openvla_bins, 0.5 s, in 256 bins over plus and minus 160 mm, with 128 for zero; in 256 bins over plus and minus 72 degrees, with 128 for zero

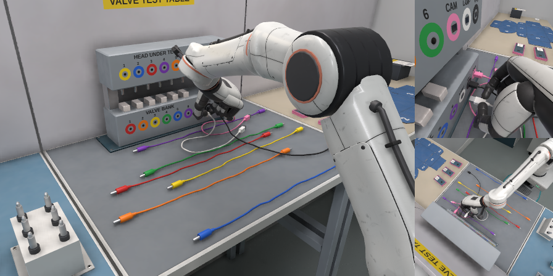R 2 -70 1038, -30 60 74, 79 -27 54, 1, tips 25 50 154, 26 80 157, 9 64 89, -15 61 79, -31 60 72. Base. Camera 1312, 1 -89 -45

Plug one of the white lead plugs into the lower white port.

127 127 130 128 128 128 0 128 128 128 128 128 128 128 128 128 128 128 128 128 128 128 128 128 128
